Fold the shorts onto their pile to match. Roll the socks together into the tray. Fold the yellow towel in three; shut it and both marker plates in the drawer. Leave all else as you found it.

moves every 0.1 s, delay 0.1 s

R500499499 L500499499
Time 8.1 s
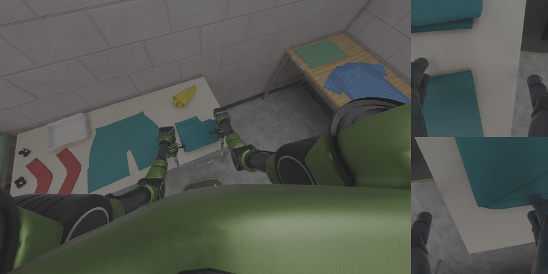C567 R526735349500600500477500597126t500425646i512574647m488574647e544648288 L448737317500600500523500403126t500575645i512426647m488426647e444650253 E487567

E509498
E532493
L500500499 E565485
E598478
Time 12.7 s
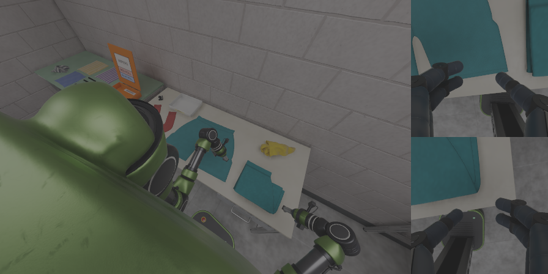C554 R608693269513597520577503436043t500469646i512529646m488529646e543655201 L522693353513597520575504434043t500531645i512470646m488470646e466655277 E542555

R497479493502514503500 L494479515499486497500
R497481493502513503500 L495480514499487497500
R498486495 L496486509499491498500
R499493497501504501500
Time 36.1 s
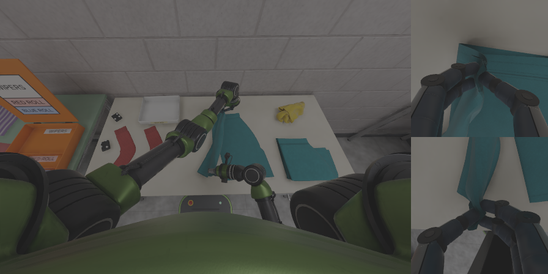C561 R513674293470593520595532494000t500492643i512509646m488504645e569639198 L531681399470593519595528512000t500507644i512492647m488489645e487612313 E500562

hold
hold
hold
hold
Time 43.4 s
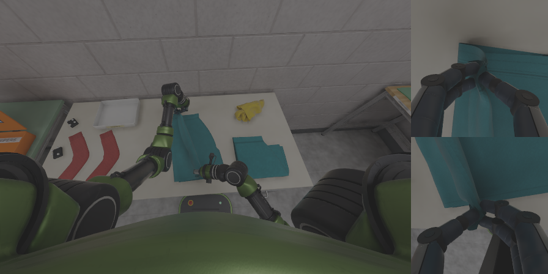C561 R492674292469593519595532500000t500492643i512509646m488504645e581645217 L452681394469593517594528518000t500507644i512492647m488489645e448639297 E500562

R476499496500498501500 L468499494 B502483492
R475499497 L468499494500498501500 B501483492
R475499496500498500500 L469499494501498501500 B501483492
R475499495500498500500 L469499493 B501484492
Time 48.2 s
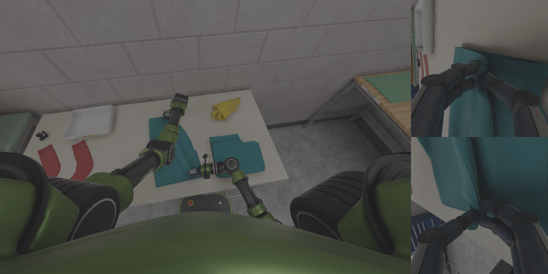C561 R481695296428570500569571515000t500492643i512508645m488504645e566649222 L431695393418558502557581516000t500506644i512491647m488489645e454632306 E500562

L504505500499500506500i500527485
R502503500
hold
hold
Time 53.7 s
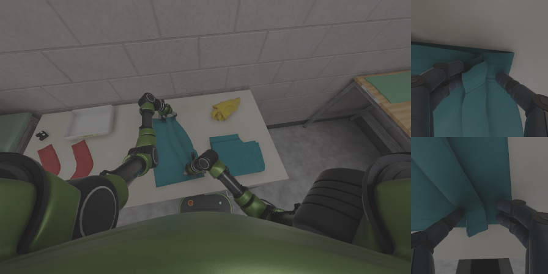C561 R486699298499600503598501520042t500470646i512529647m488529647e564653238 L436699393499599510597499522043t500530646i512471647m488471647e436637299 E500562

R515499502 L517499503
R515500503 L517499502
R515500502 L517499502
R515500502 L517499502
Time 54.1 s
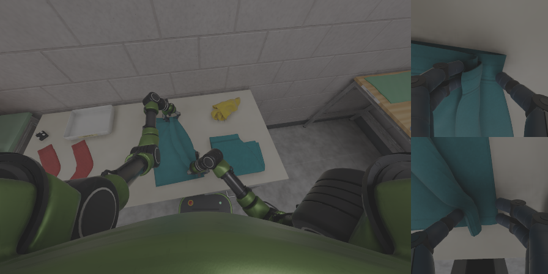C561 R492699299499600503598501520042t500470646i512529647m488529647e565652235 L442699395498599510597499522043t500530646i512471647m488471647e438637299 E500562

R515500502 L517499503
R515500503 L516500503
R515500503 L517500503
R515500502 L517499502
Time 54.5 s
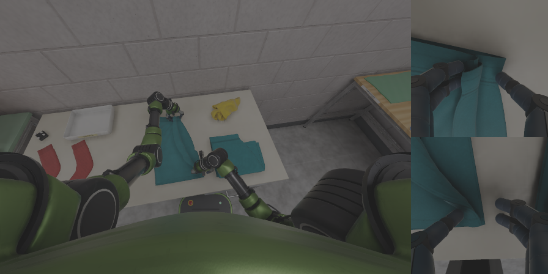C561 R497699301499600503598501520042t500470646i512529647m488529647e566652233 L448699396498599510597499522043t500530646i512471647m488471647e440636300 E500562

R514498502 L516498502m500501499
R514492502501500500500 L516493501501500500500
R514484503502499500500 L515487500502500500500
R513475502503500500500 L512478496503500500500
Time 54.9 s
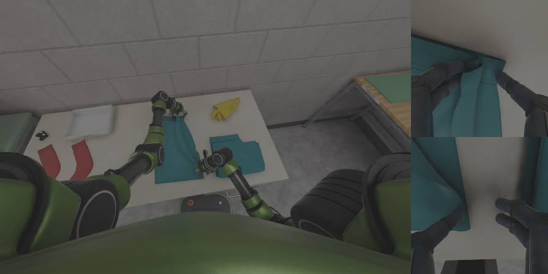C561 R502698302499600504598501520042t500470646i512529647m488529647e566651230 L454698397498599511597499522043t500530646i512471646m488471646e443636300 E500562

R512470501503500500500 L510473493
R508477500 L506479493m500500501
R504488499
L500497498500500500500
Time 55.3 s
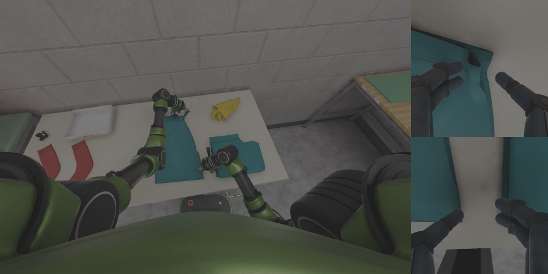C561 R505689303498600507598500521042t500470646i512529647m488529647e566651229 L457690395498599513597499522043t500530646i512471647m488471646e443638298 E500562

hold
hold
hold
hold
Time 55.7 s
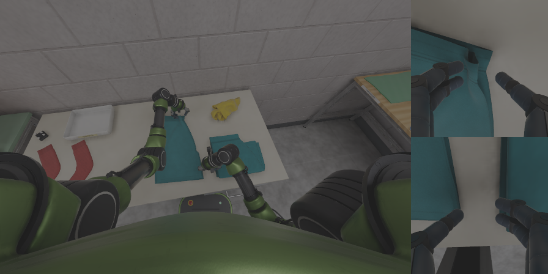C561 R506689302498600507598500521042t500470646i512529647m488529647e566651229 L457690395498599513597499522043t500530646i512471647m488471647e443638297 E500562

hold
L501503500499502500500
L501506501498503500500
L502508502497504501500
L502508502496505501500
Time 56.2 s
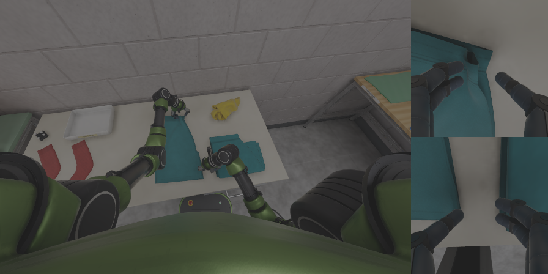C561 R506689302498600507598500521042t500470646i512529647m488529647e566651229 L457692396499599511598499519043t500530646i512471647m488471647e443637299 E500562

L504508502496504500500
L505508501497503500500
L507508501
L509507500
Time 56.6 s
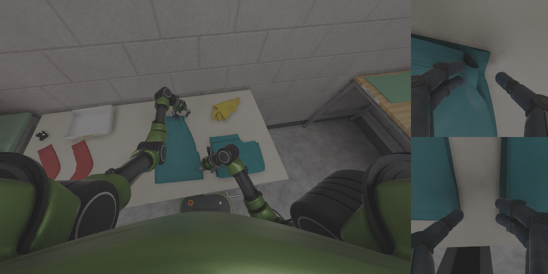C561 R506689302498600507598500521042t500470646i512529647m488529647e566651229 L459696396498600507599500515043t500530646i512471647m488471647e444634303 E500562

R500499499 L510506501
L511506500
L511505501
L510505500
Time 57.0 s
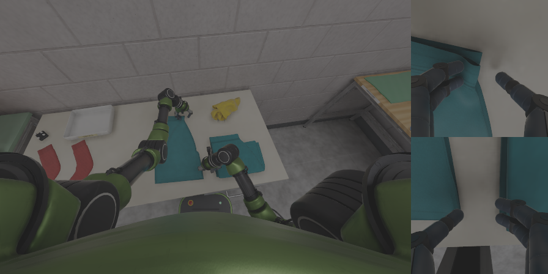C561 R506689302498600507598500521042t500470646i512529647m488529647e566651229 L462698397498600507599501515043t500530646i512471647m488471647e445633304 E500562

L508505500
L507504500
L505502500
hold
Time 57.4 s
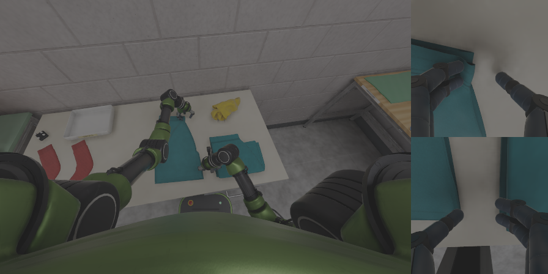C561 R506689302498600507598500521042t500470646i512529647m488529647e566651229 L465699397498600507599501515043t500530646i512471647m488471647e447633305 E500562

hold
hold
Lm500501499
hold
L501500499
hold
hold
L501499499
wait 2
Lm500501500
hold
L500501499m500501501
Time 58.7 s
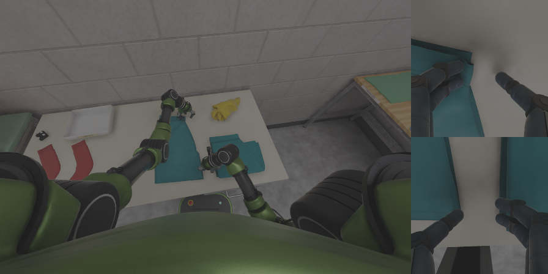C561 R506689302498600507598500521042t500470646i512529647m488529647e566651229 L466700397498600507599501515043t500530646i512471647m488471646e447633305 E500562

hold
L500502499
hold
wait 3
L500496499
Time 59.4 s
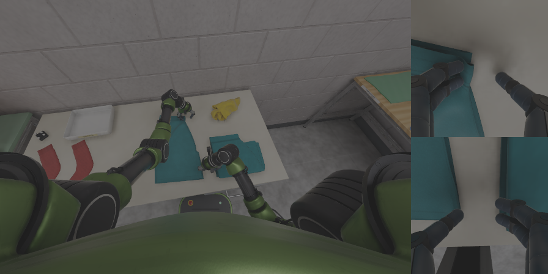C561 R506689303498600507598500521042t500470646i512529647m488529647e566651229 L465700398498600507599501515043t500530646i512471646m488471647e447633305 E500562

L500491498500501499500
L500487498
L500484497
L500482496501500500500m500500499
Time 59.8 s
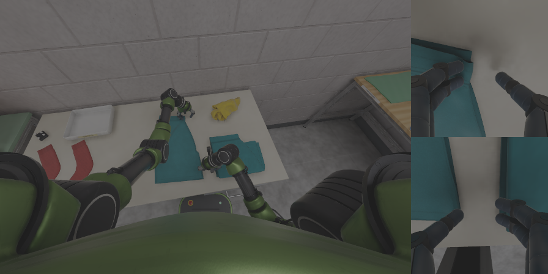C561 R506689302498600507598500520042t500470646i512529647m488529647e566651229 L466696397499600507599500514042t500530646i512471647m488472647e447633304 E500562

L500482495502501500500
L500482494503502500500m500499500
L500483494504502500500
L499485493504502501500
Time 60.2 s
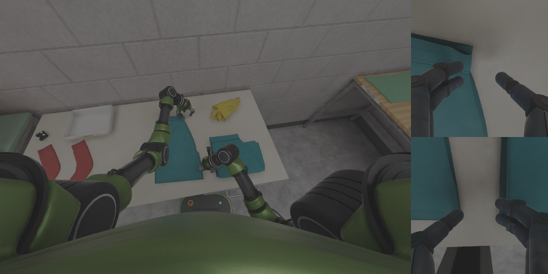C561 R506689302498600507598500521042t500470646i512529647m488529647e566651229 L466690395499599511599500513042t500530646i512471647m488471647e446636301 E500562

L499487493503502501500
L500491494502501501500
hold
hold
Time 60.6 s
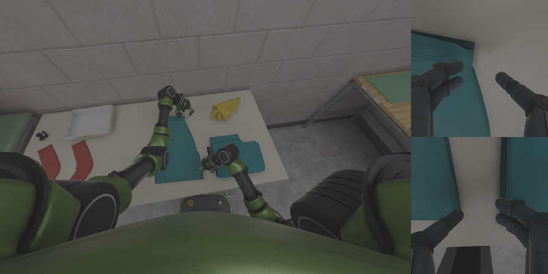C561 R506689302498600507598500521042t500470646i512529647m488529647e566651229 L465687394498599514599500511043t500530646i512471647m488471647e447638298 E500562

hold
hold
R500497499 L500496499
R500492499e500492501 L500491499e500491501
R500485499e500485501 L500485499e500484501
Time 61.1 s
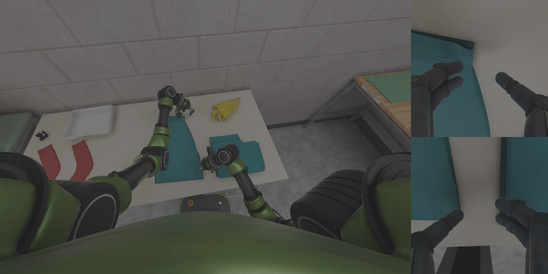C561 R506688302498600507598500520042t500470646i512529647m488529647e566651229 L465686394498599514599500511043t500530646i512471647m488471647e447638298 E500562

R500478499e500478501 L500478499e500477501
R500473499e499476501 L500473499e500475501
R500469499e499475502 L500469499e500474502
R500470499e499475502 L500469499e500474502
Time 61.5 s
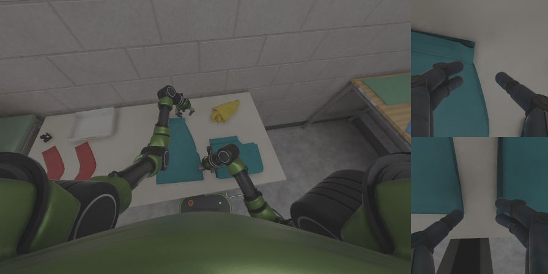C561 R505687303498600507598500520042t500470646i512529647m488529647e566651229 L465686394498599514599500511043t500530646i512471647m488471647e447638298 E500562

R500472499e499475501 L500472499e500474501
R500474499e500475501 L500473499e500474501
R500476499e500475501 L500475499e500474501
R500476499e500475501 L500475499e500474501
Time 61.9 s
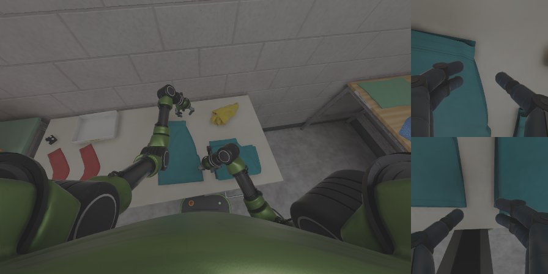C561 R505687302498600507598500520042t500470646i512529647m488529647e566651230 L465685394498599514599500511043t500530646i512471647m488471647e447638298 E500562

R500475499e500475501 L500475499e500474501
R500473499e499475501 L500473499e500474501
R500475499e500475501 L500475499e500474501
R500475499e500475501 L500475499e500474501
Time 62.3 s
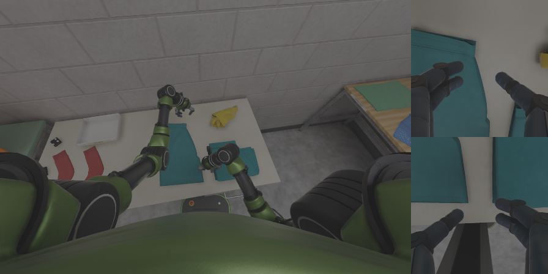C561 R505687302498600507598500521042t500470646i512529647m488529647e566651230 L465685394498599514599500511043t500530646i512471647m488471647e447638298 E500562

R500474499e500475501 L500474499e500474501
R500474499e500475501 L500474499e500474501
R500475499e500475501 L500474499e500474501
R500475499e500475501 L500474499e500474501
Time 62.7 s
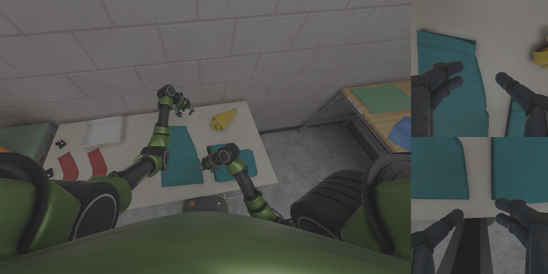C561 R505687302498600507598500520042t500470646i512529647m488529647e566651230 L465685394498599514599500511043t500530646i512471647m488471647e447638298 E500562

R500475499e500475500 L500474499e500474501
R500476499e500475500 L500475499e500474501
R500479499e500475500 L500478499e500474501
R500484499e500478499 L500483499e500477501
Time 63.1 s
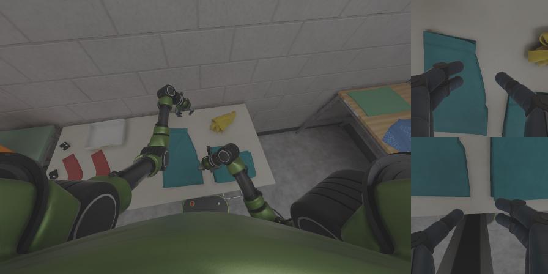C561 R505687302498600507598500520042t500470646i512529647m488529647e566651229 L465686394498599514599500511043t500530646i512471647m488471647e447638298 E500562

R500490499e500486500 L500490499e500485501
hold
hold
hold
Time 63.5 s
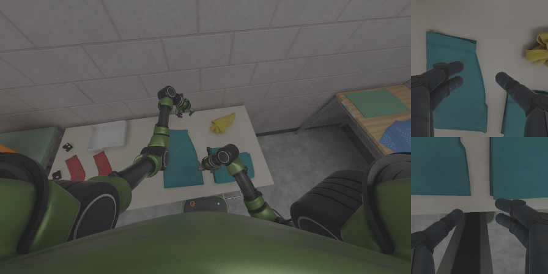C561 R505689302498600507598500521042t500470646i512529647m488529647e566651229 L465687394498599514599500511043t500530646i512471647m488471647e447638298 E500562

B500501500
B501510502
B503524506
R497499499 B505538509
B507547511
